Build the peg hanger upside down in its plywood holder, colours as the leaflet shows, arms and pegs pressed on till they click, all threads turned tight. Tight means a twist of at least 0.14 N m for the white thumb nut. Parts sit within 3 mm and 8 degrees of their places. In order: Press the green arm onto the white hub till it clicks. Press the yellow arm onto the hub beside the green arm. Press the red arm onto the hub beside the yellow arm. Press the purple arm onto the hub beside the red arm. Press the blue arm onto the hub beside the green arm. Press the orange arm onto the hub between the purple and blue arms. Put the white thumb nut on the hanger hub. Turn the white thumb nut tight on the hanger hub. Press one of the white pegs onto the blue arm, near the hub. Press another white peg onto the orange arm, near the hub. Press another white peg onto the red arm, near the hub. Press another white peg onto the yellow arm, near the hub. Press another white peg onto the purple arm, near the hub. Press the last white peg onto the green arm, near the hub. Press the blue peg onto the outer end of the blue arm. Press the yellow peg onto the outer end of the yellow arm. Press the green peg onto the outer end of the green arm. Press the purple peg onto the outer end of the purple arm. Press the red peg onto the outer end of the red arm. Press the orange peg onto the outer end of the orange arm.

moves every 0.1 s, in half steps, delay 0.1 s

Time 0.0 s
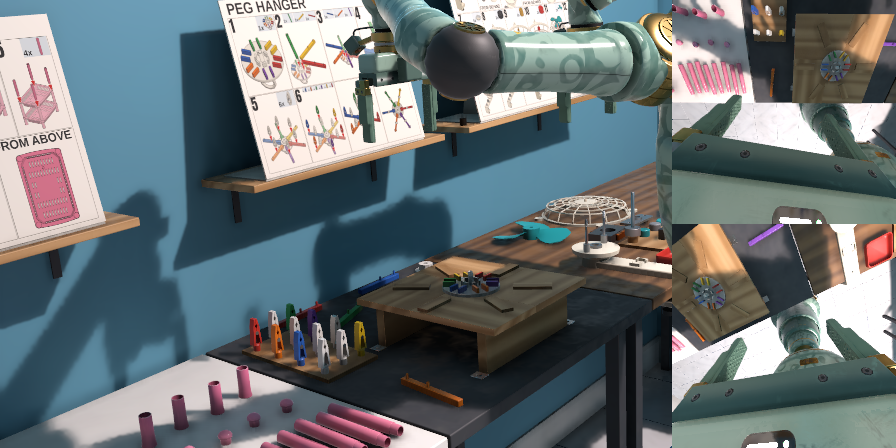C514 R610562643500600499584500555110e672498680 L521555587500600499584500555110e537523520

hold
B502500504
B507501513
R500500500 L500500500 B513502525
B518502535
B521503541
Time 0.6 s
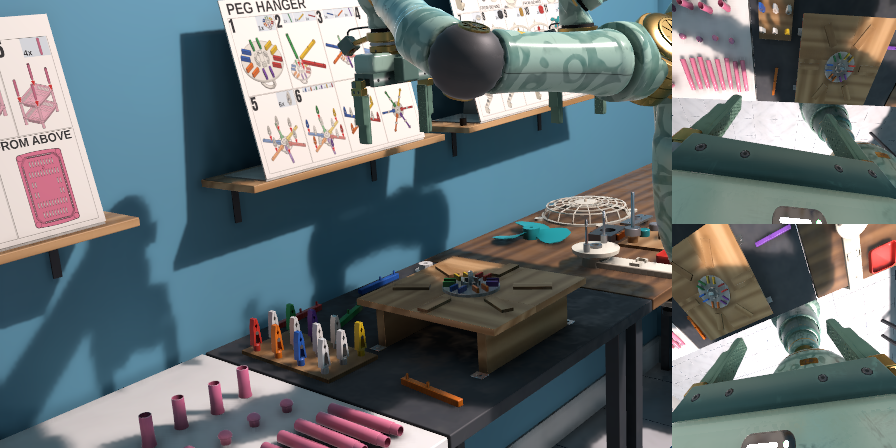C514 R604562643500600500581500559110e665498682 L518555582500600499581500559110e538523517

B522503544
B522503543
B519503538
B514502528
B509501517
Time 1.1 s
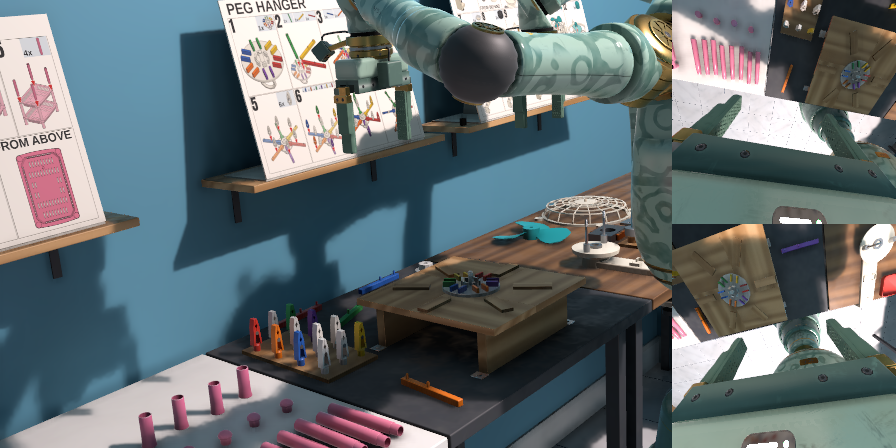C514 R586563641501600500570500571110e638498690 L510556567500600500570500571110e541523505

hold
hold
hold
hold
hold
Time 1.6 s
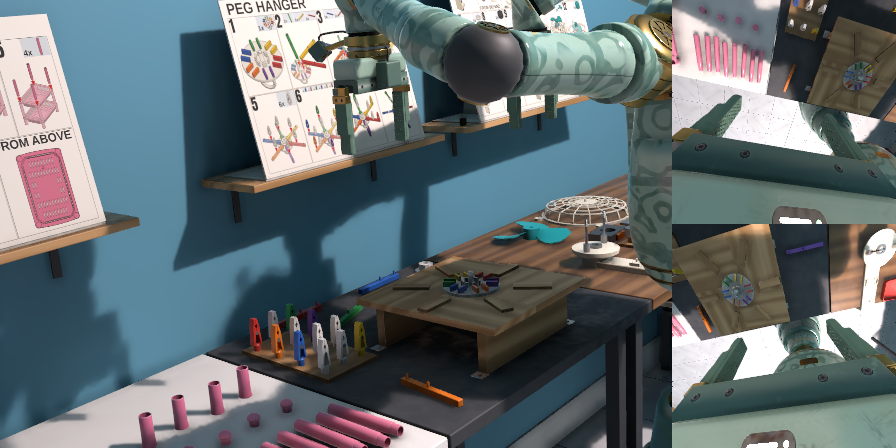C514 R585562641500600500569500572110e636498690 L510555566500600499569500572110e541523504

R500502500 L500502500
R502508499e501500497 L502508499e498512501
R502518499e501504497 L500518500e496526502
R500528500e499514498 L498528501e495538504
R499536503e496522500 L500536500e495546504
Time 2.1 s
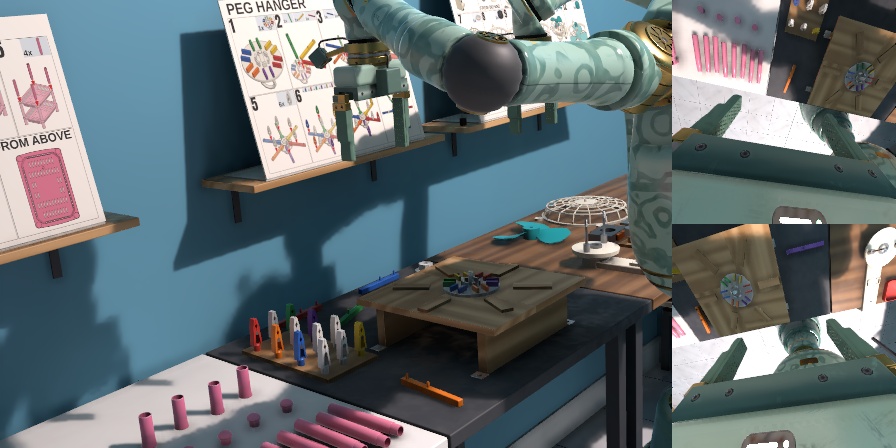C514 R585566641500600500569500572110e636499690 L510560566500600499570500572110e541528504

R501546502e494532502 L500544500e494554502
R500552500e491536504 L500552500e496556502
R500552500499500498500e491538504 L500552500e496554502
R500548500e492536506 L500548500e496550502
R502540499e493534505 L500540500e495548504
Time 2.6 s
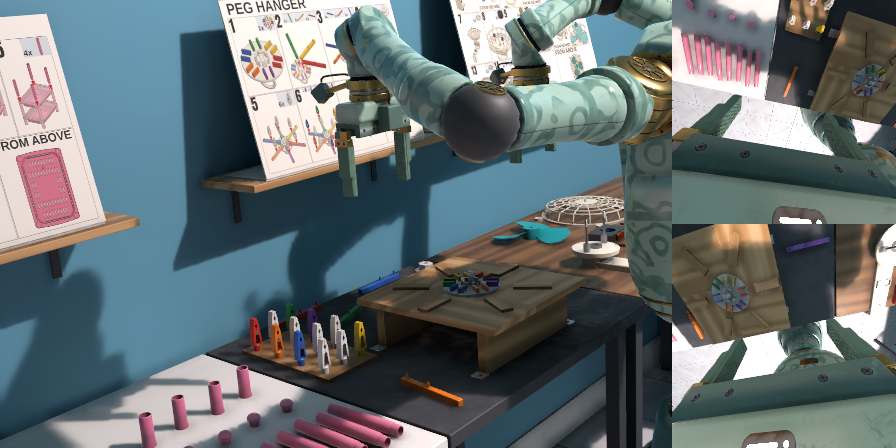C514 R584580641501600499570500572110e634509690 L510573566500600500570500572110e540543505

R502540499e494534507 L500542500e495548504
R502544499e492536508 L500544500e496548502
R500542500e492534506 L500540500e496544502
R500536500e493532505 L502536499e495540504
R500536500e494530507 L502536499497500499500e497540503
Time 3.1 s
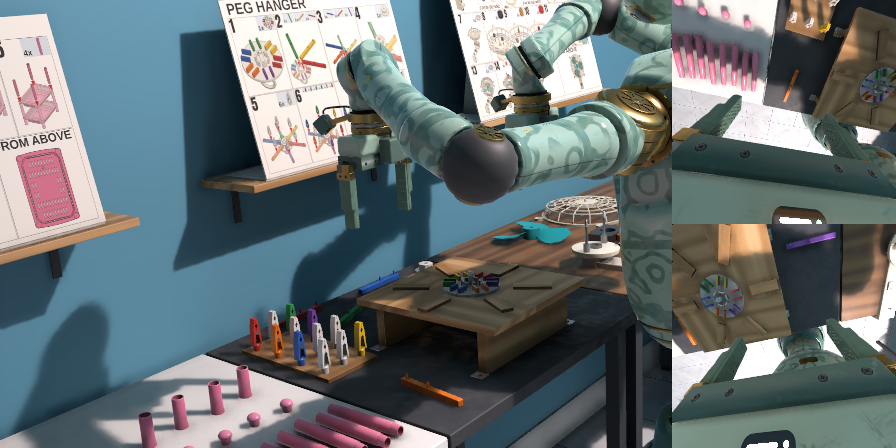C514 R584592641501600499569500572110e631518692 L510585566501600500570500572110e539555505

R502536499e493530505 L502536499e497538503
R503532501e494528507 L500532500e498536501
R500528500e494526507 L500528500e498534501
R500528500e493526505 L502528499e498532501
R502532499e493526505 L502530499e500532500
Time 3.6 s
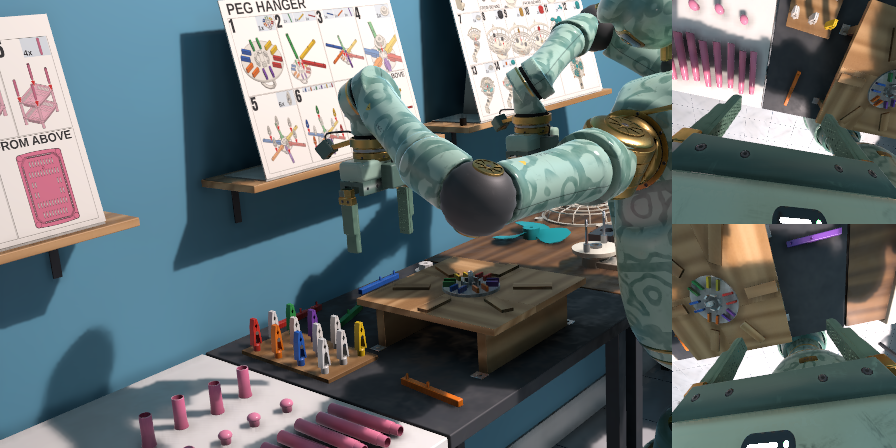C514 R584601641501600499570500572110e629526693 L510594566501600499570500572110e538565505

R502530499e495524504 L500530500e500530500
R502530499e493526505 L500530500e500530500
R500530500e493526505 L502530499e502530499
R500532500e493528505 L502532499e502530499
R502538499e492532506 L502538499e504534498
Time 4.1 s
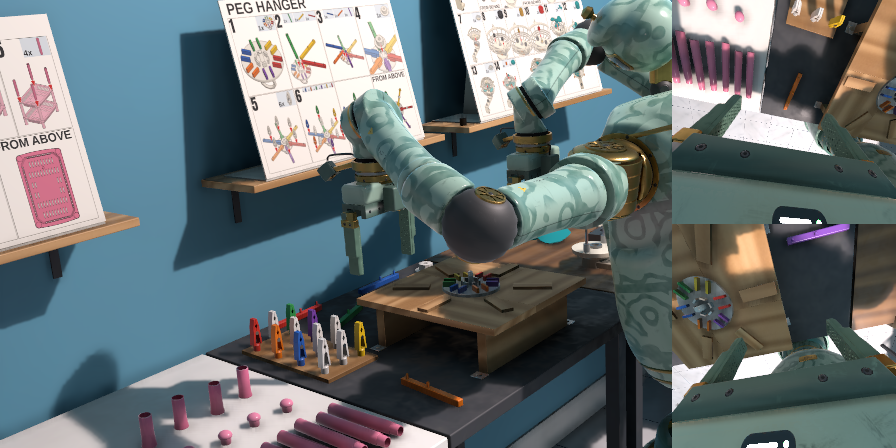C514 R584609641501600499570500572110e627533694 L510603566501600499570500572110e538573505

R502542499e490534506 L502542499e504536498
R502538499e492530506 L502538499501500502500e507530497
R504534498e493528503 L502532499e507524497
R504528498e494526502 L504526498e508518499
R502518499 L502518499e511502495
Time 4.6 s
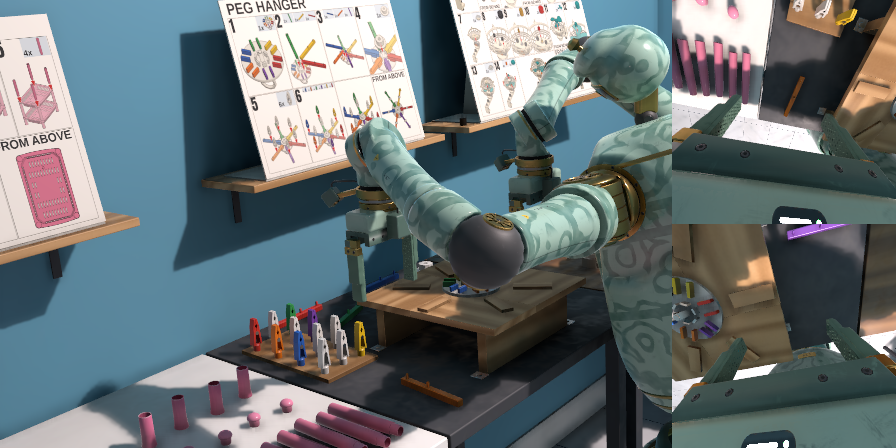C514 R585620641501600499570500572110e625542696 L510613566500600499570500572110e540581504

R502508499501500502500 L501508497e513484495
L503500497e509482496
hold
hold
hold
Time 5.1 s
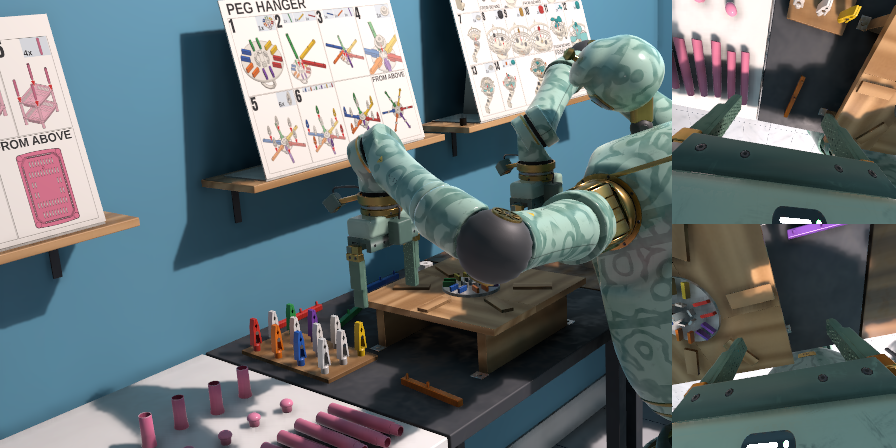C514 R585621641500600500570500572110e625542696 L510614566500600499570500572110e542578504

L502500504500500500460
L497502523501502502460
L489506550499506503460
L481512575495520504473
L478518594495532504500
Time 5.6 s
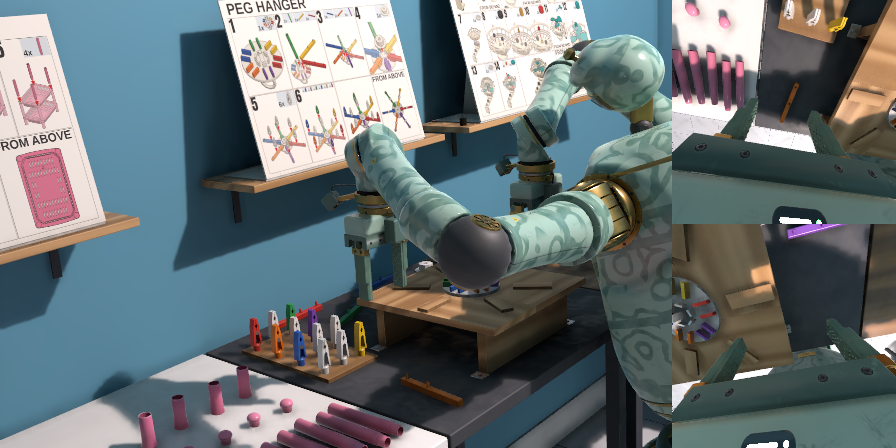C514 R585621641500600500570500572110e625542696 L509615573499600498573502569054e536581508

L478518602494540507500
L477514605493544509500e436520605
L478510602494546511500e450502599
L478512602494546511500e461502592
L476514603494546511500e468504596
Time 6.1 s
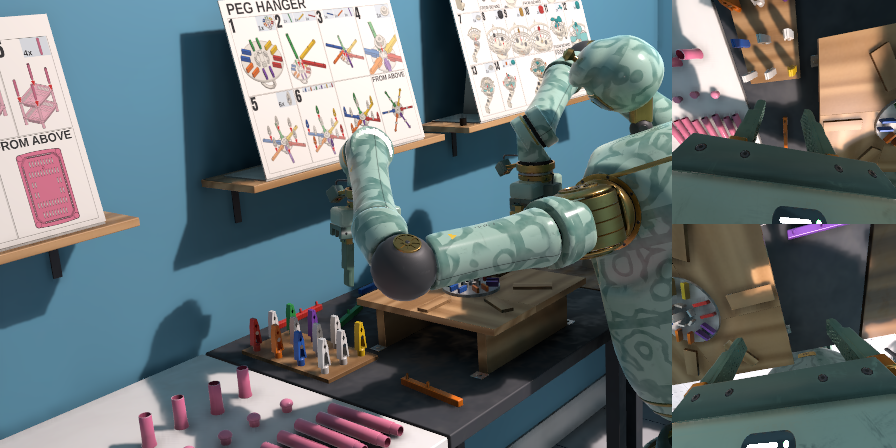C514 R585621641500600500570500572110e625542696 L502620604490599493594512531050e514592540

L476516603495546513500e476508592
L478520602496546512500e484514587
L479524600497546514500e492520584
L482534596497546514500e497528577
L488546592499546513500e502536566
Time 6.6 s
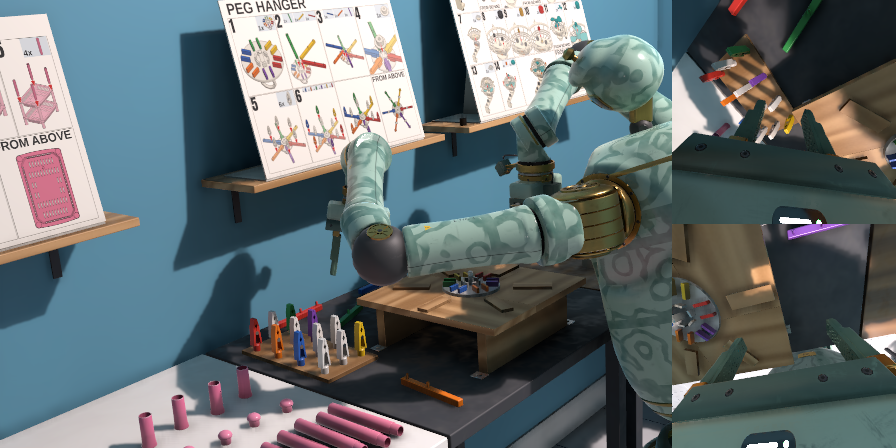C514 R585621641500600500570500572110e625542696 L496626632476597496597523488050e509596565

L493558587499542513500e508546560
L496564578498536510500
L498556562498522505500
L498542546498510501500
L497522525
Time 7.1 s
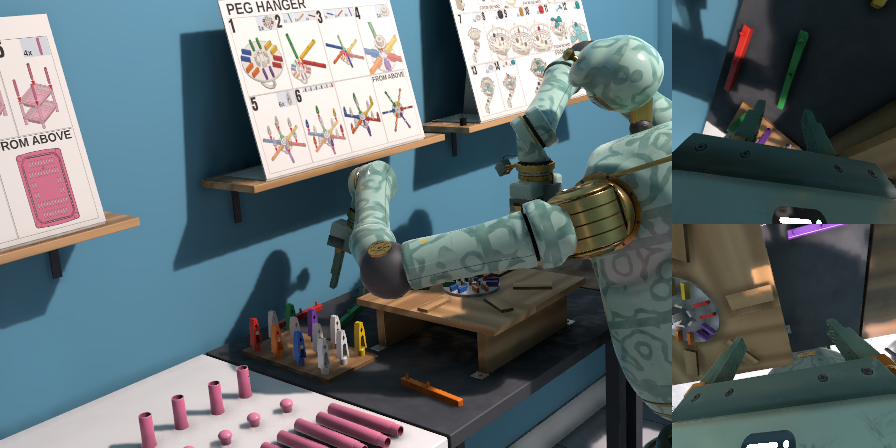C514 R585621641500600500570500572110e625542696 L494641651471596500588527462050e513608581

hold
hold
hold
hold
hold
hold
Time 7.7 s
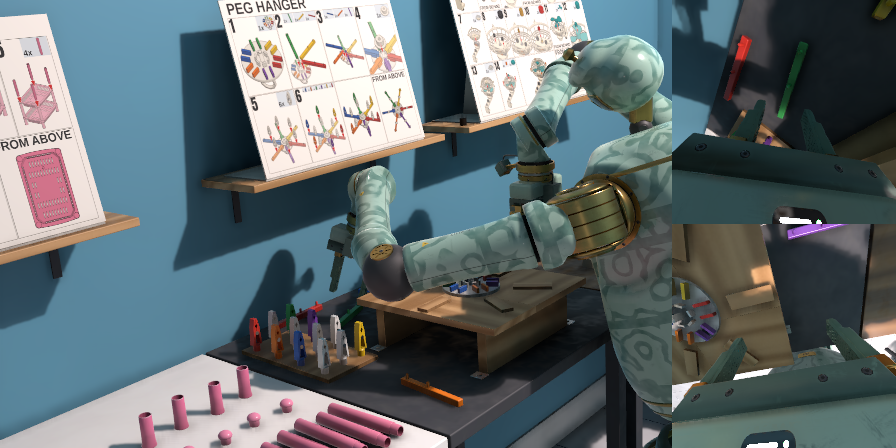C514 R585621641500600499570500572110e625542696 L494642652470596501588528462050e513609582

R502498499 L501498497
hold
L499498498
hold
hold
L498516501492502490482
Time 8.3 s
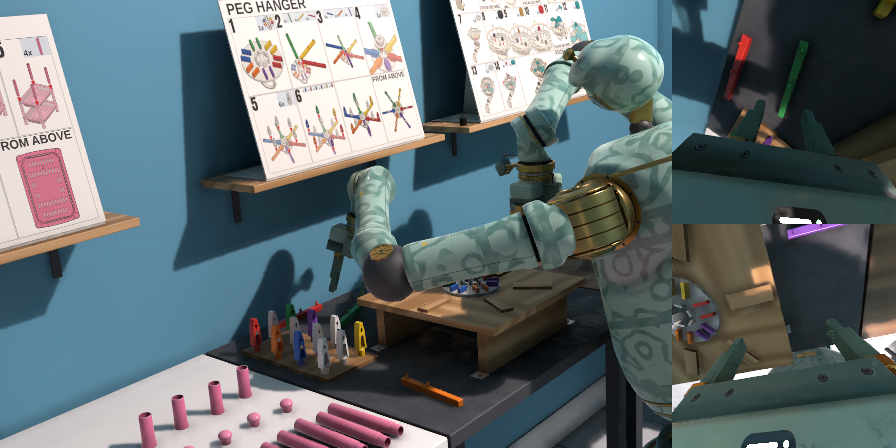C514 R585621641500600499570500572110e625542696 L494642652470596501588528462050e513609581

L496534502483502481500
L493540503481502480500
L493536503481502480500
L494532502482502484500
L497528503486502486500
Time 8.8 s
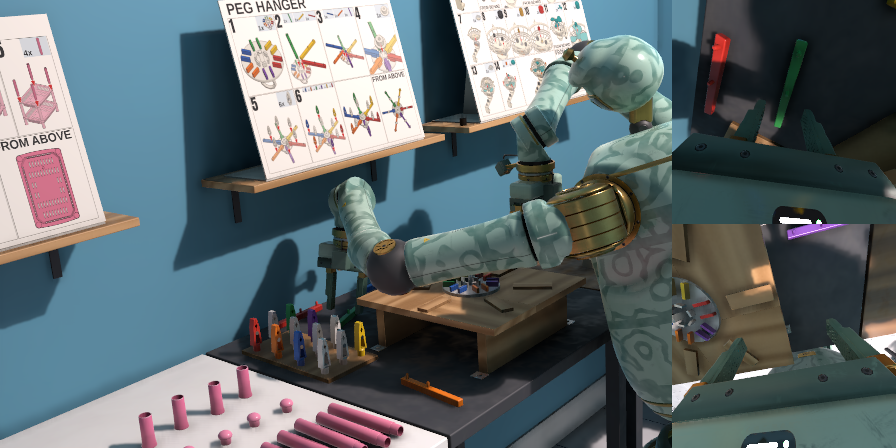C514 R585621641500600500570500572110e625542696 L492652653488598484590504457039e516609591

L498520501
L500512500
L502506499
hold
hold
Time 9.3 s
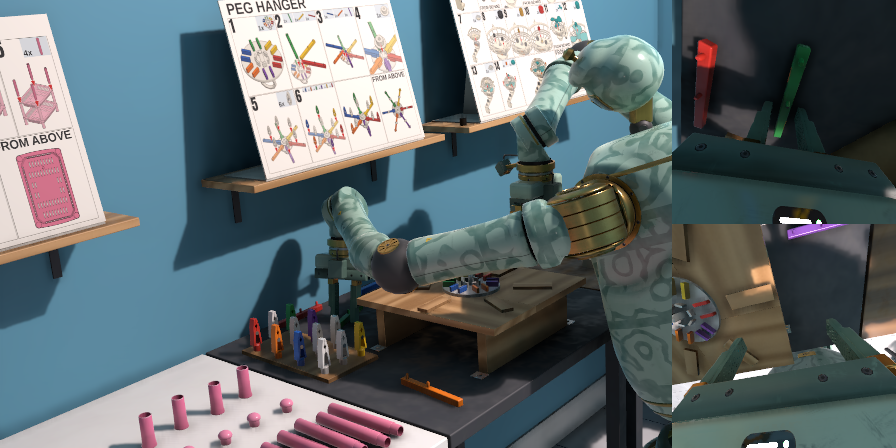C514 R585621641500600499570500572110e625542696 L492655653491598481590500457032e517610594

hold
L501498497500500500468
hold
L500498500
hold
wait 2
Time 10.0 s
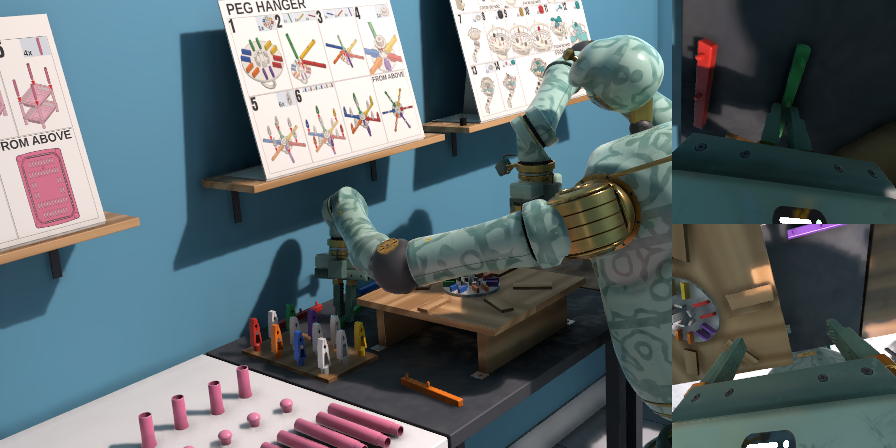C514 R585621641500600499570500572110e625542696 L492655653491598481590500457011e517610594

L503492497501500502500
L507478495502498506500
L516466487509488516500
L532458473517474530500
L540440470522460532500e476470438
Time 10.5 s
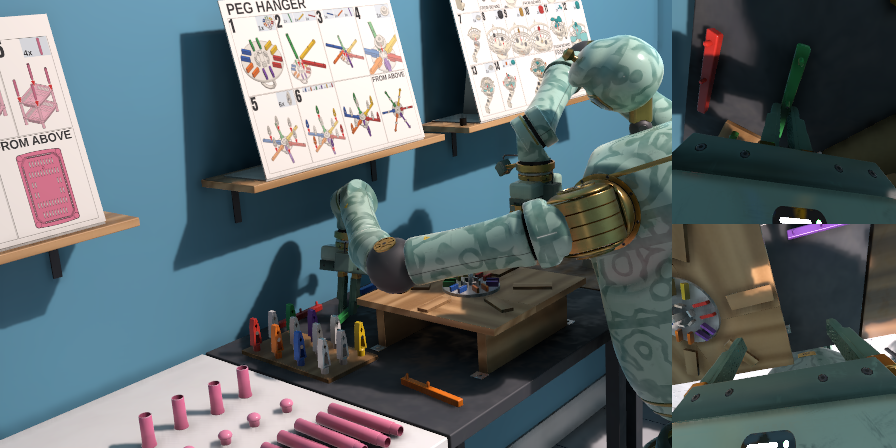C514 R585621641500600499570500572110e625542696 L495649650479597487593515466011e513607585

L538418477524452522500
L534406483523444508500
L535402485520436496500
L542418480517428484500
L555446471512420476500e500430478
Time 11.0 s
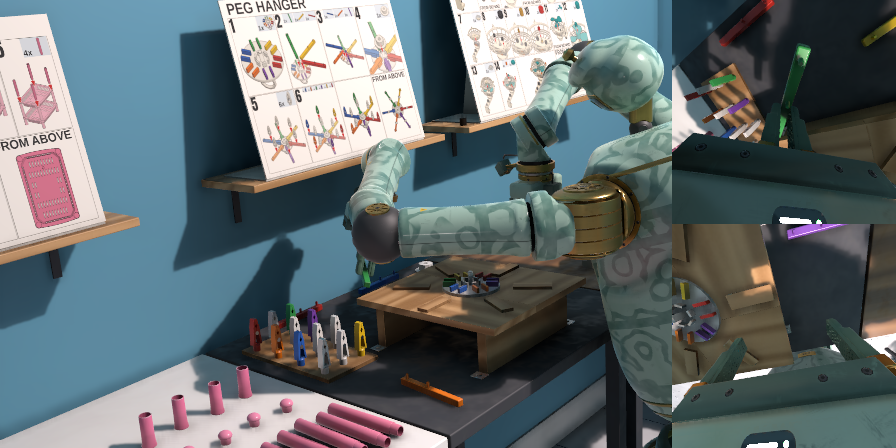C514 R585621641500600499570500572110e625542696 L506626645478597493594523524011e510586577

L566470461508414473500e500452470
L575486456507412471500
L577492451506410472500
L579494450502410473500
L574496454499424477500
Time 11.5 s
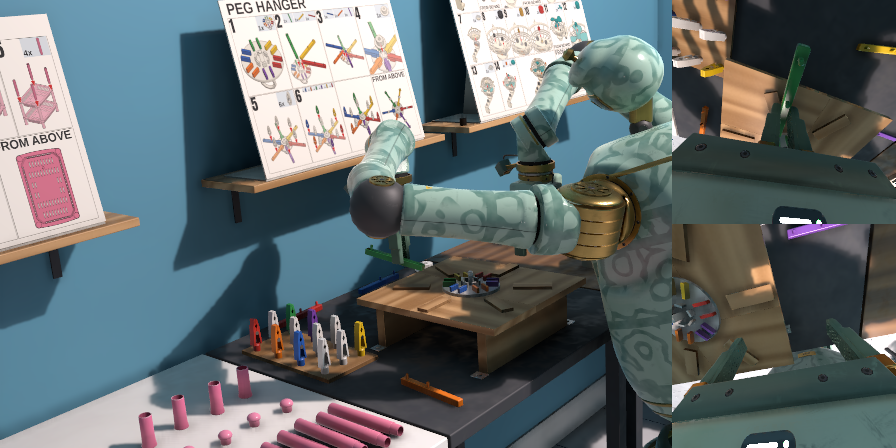C514 R585621641500600499570500572110e625542696 L525622633508599494548501588011e510577564

L565496460496450480500
L546496470496472484500
L522496486
L506498498
hold
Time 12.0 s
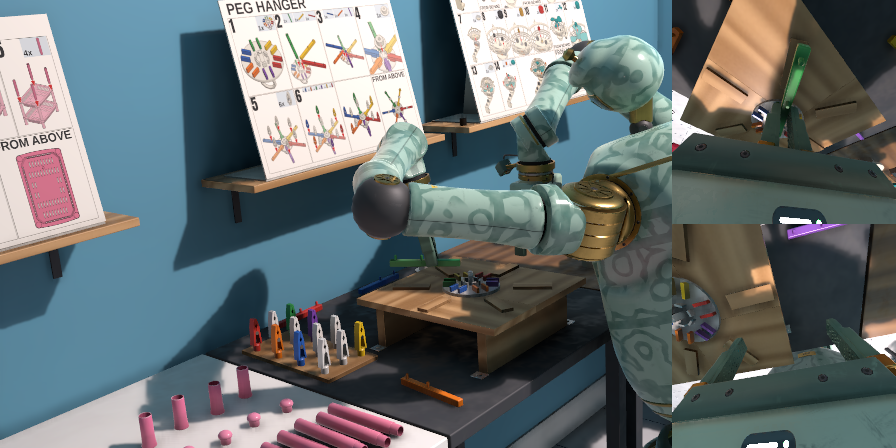C514 R585621641500600499570500572110e625542696 L535621627520598495525500597011e511575558

hold
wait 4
L500522500
L499544498
L499540498
L500522500
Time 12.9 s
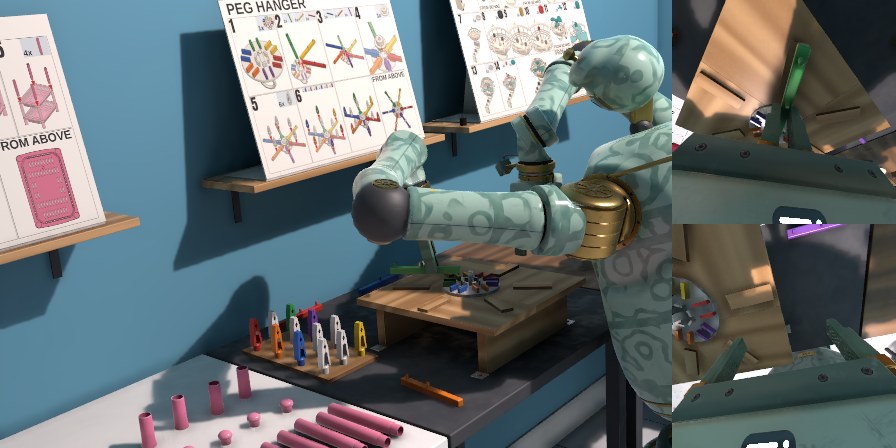C514 R585621641500600499570500572110e625542696 L534628627520598495525500597011e510579558

L504512498
L507512497
L507518497
L504524498
L504526498
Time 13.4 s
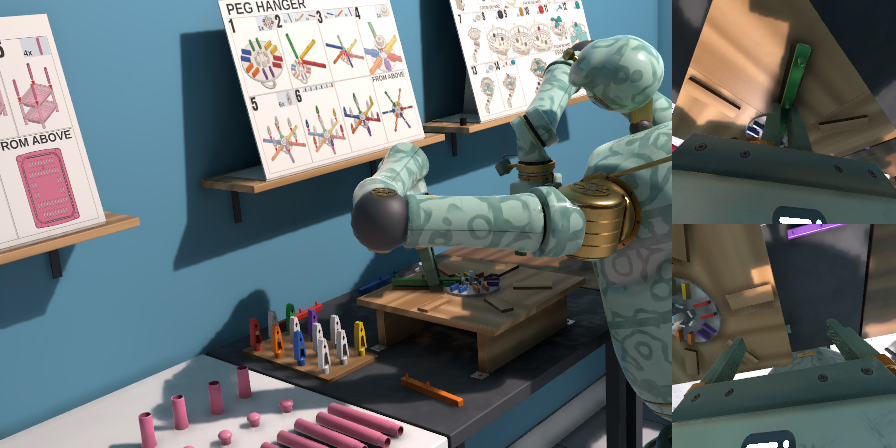C514 R585621641500600500570500572110e625542696 L535631627520598496525499597011e510581557

L504526498
L504518498
L504506498
L501498497
L499490498
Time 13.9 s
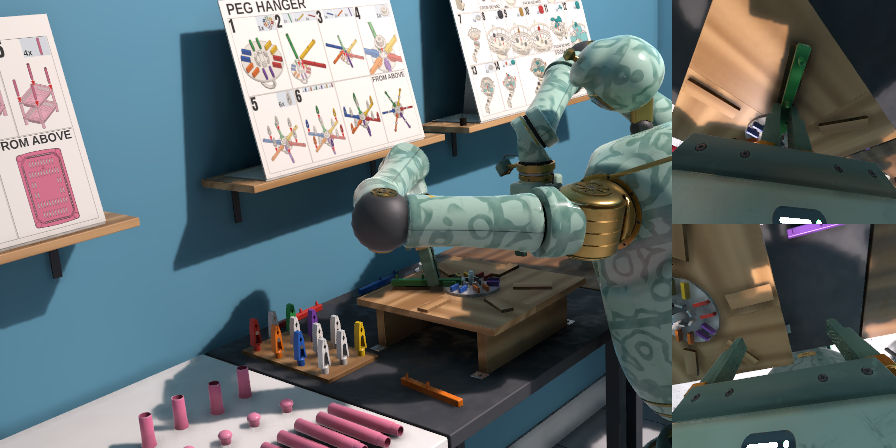C514 R585621641500600499570500572110e625542696 L535631627519598496525499597011e510581557

L500488500500500500500
hold
hold
hold
L502506499
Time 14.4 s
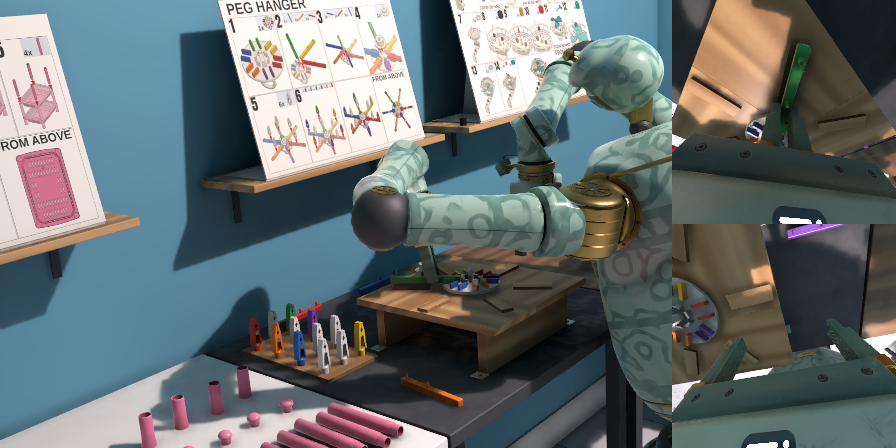C514 R585621641500600500570500572110e625542696 L535629627519598496525499597011e510580557

L502512499
hold
hold
L500502500500500500539
hold
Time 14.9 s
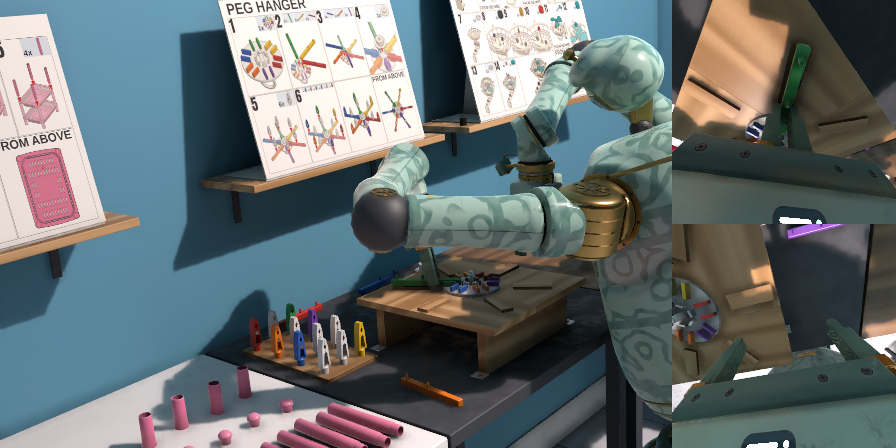C514 R585621641500600500570500572110e625542696 L535631627520598496525499597031e510581557

hold
hold
R503498501 L502496499
R512494514 L503480501500498500500
R527490532 L502462510500492500500
R543484551 L504458542502472499500e501478528
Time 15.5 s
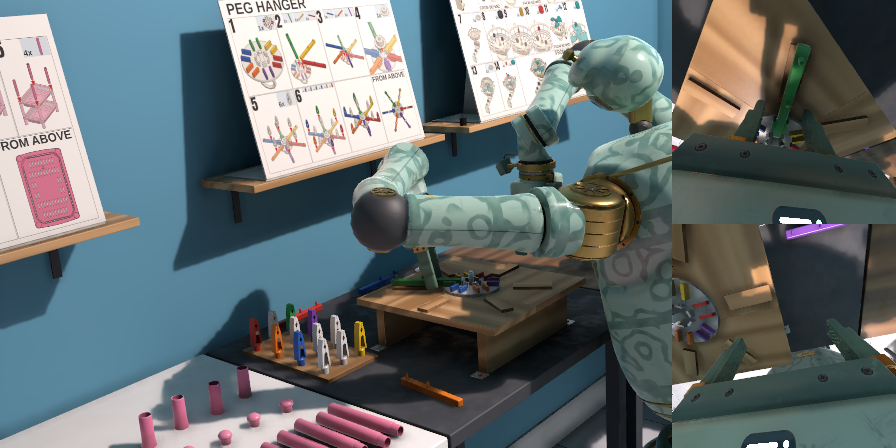C514 R586620643500600500569500572110e629542699 L535628627520598496523499597050e510578558

R555478564 L503464575506448498500e500482548
R560476570502500499500 L493484598508436499500
R560476570 L478504609512432502500
R561476568 L471514612514432503500
R558478567 L471518612514434503500
